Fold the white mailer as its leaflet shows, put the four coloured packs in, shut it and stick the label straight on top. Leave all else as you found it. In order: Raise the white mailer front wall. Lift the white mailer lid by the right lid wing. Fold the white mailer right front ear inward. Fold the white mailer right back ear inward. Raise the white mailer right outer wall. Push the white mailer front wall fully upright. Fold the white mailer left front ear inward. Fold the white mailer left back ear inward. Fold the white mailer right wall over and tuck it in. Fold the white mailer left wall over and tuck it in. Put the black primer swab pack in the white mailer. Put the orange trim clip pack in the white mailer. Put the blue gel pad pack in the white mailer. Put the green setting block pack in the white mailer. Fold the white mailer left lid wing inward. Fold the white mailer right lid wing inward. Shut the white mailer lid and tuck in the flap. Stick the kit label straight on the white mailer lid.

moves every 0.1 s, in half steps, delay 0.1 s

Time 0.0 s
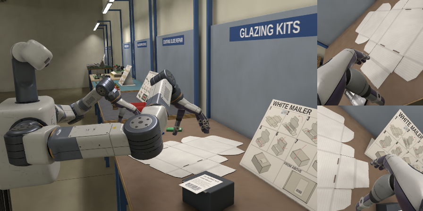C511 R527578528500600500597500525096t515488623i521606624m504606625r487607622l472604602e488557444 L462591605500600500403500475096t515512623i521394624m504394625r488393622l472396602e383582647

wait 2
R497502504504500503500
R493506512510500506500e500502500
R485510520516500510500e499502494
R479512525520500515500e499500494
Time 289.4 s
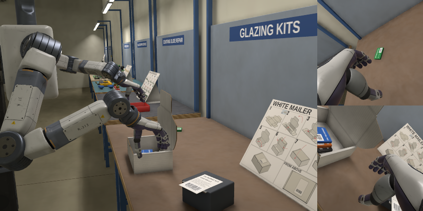C511 R490585496511599508578486561073t515503624i521591625m504591625r487591622l472593608e394568454 L468570649512599508416514448075t515498625i521408626m504408625r488408621l473406607e373518682

L479502517500494500500 B500504485
L475500518500494500500 B501503484
L472498520500492500500 B501503482
L474500521500492500500 B500504480
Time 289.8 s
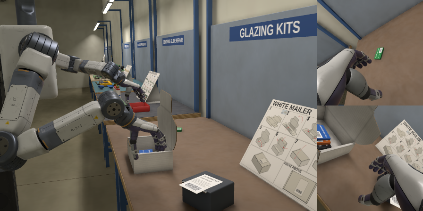C511 R487584492511599508581486557073t515503624i521591625m504591625r487591622l472593608e390568454 L468570649512599508416514448075t515498625i521408626m504408625r488408621l473406607e375518684

L472500520500492500500 B501504480
L471500523500490500500 B501504479
L471502523500490500500 B501505478
L467502524500490500500 B501505477
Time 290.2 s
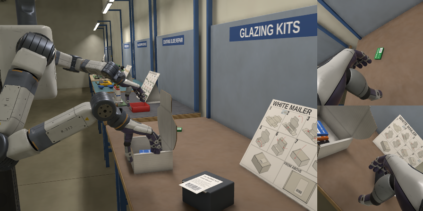C511 R483585486512599507584486552073t515503624i521591625m504591625r487591622l472593608e384568454 L468570649512599508416514448075t515498625i521408626m504408625r488408621l473406607e377517686

L467500524500490500500 B500505477
L467500524500490500500 B500505476
L467500524500490500500e469482510 B501505476
L468500526500490500500e469484508 B501505476
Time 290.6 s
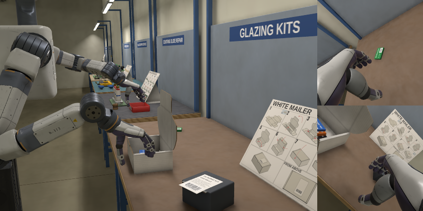C511 R478585479512599506588486546073t515503624i521591625m504591625r487591622l472593608e377568455 L467570649512599508416515448075t515498625i521408626m504408625r488408621l473406607e379516689

L470500525501490502500 B500505476
L467500524501490502500 B500505475
L465500525500490500500 B500505476
L468500526500492500500 B500505476
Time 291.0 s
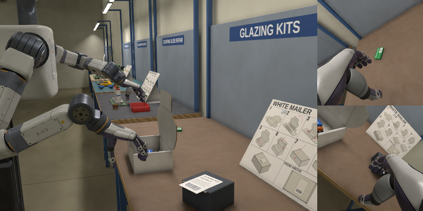C511 R472585473513599505591486539073t515503624i521591625m504591625r487591622l472593608e369568456 L468570649512599508416514448075t515498625i521408626m504408625r488408621l473406607e383513692

L470500525500492500500 B500505477
L474500524500490500500 B500504478
L473500522500490500500 B500504478
L474500521500492500500 B499504479
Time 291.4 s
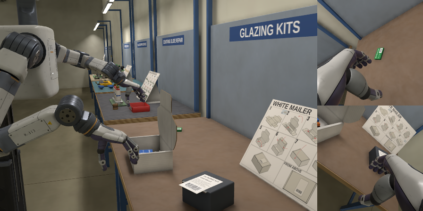C511 R466585468513599504594486533073t515503624i521591625m504591625r487591622l472593608e362568458 L468570649512599508416515448075t515498625i521408626m504408625r488408621l473406607e385511694

L474500521500492500500 B499504481
L474500521500492500500 B500504482
L478500519501494502500 B500504483
L482502517499494503500 B499503484
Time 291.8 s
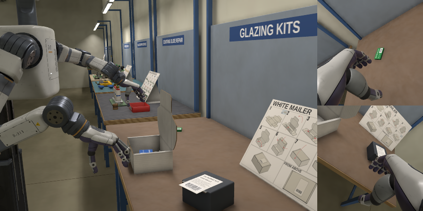C511 R460585463513599504595486527073t515503624i521591625m504591625r487591622l472593608e356568460 L468570649512599508416515448075t515498625i521408626m504408625r488408621l473406607e387510695

L483500515500494500500 B499503486
L482500513500494500500 B500503487
L485500511500496500500 B500502489
L490500511500496500500 B499501490
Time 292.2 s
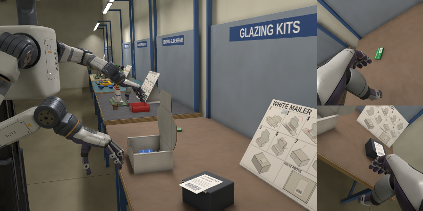C511 R456585461514599503596486523073t515503624i521591625m504591625r487591622l472593608e352568461 L468570649512599508416514448075t515498625i521408626m504408625r488408621l473406607e389508697

L493500508 B500501492
L492500506500498500500 B500502494
L495500504 B499501496
L497500504500498500500
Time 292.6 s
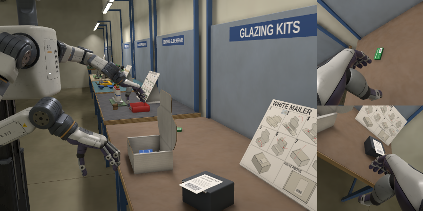C511 R454585459513599503597486521073t515503624i521591625m504591625r487591622l472593608e349568462 L468570649512599508416514448075t515498625i521408626m504408625r488408621l473406607e390507697

hold
hold
L531514519498486501500
L560530538496472502500
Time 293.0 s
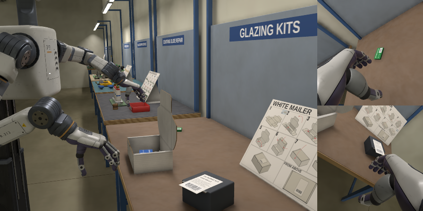C511 R453585459513599503597486521073t515503624i521591625m504591625r487591622l472593608e349568462 L468570649512599508416514447075t515498625i521408626m504408625r488408621l473406607e390507697

L575538546495466504500
L576538548495466503500
L573534547495466503500
L571534546496466502500
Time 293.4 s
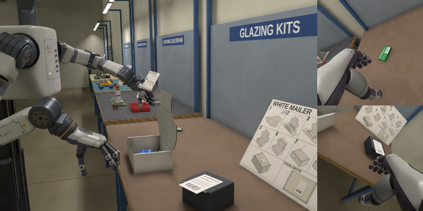C511 R454585459513599503597486521073t515503624i521591625m504591625r487591622l472593608e349568462 L484578659508600506432510428075t515498625i521408626m504408625r488408621l473406607e401512694

L573534547496464502500
L572536545496464502500e563522466
L575536546496466502500
L575534546496466502500
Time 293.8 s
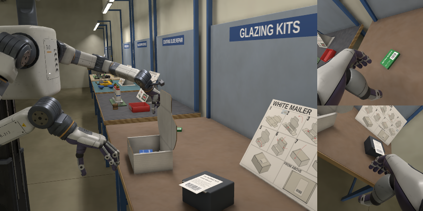C511 R453584459513599503597486521073t515503624i521591625m504591625r487591622l472593608e349568462 L499585669504600504452506412075t515498625i521408626m504408625r488408621l473406607e413518687

L573536547495466503500
L573534547496466502500i500499500m500501500l500501500
L571534546496468502500i500500499m500501500
L566532542496470502500m500500501
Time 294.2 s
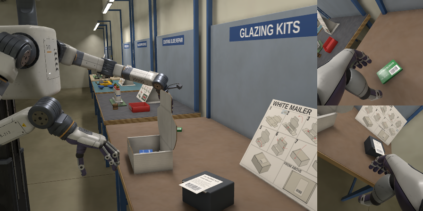C511 R453585459513599503597486521073t515503624i521591625m504591625r487591622l472593608e349568462 L515593679501600501476501403075t515498625i521408626m504408625r488408621l473407608e427524676

L544520528498480501500m500499500l500501501
L519508511502490499500
L504500503i500500501
L498498501502500499500l500499500
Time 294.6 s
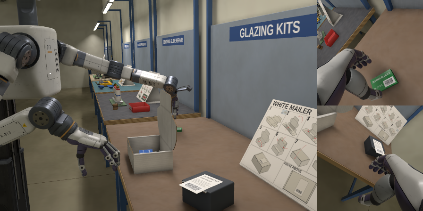C511 R454585459513599503597486521073t515503624i521591625m504591625r487591622l472593608e348568462 L522597683500600500488500401076t515498625i521408625m504408625r488408621l473407608e438527664

Lm500501500
L500522500
L497550499
L495570498500502500500
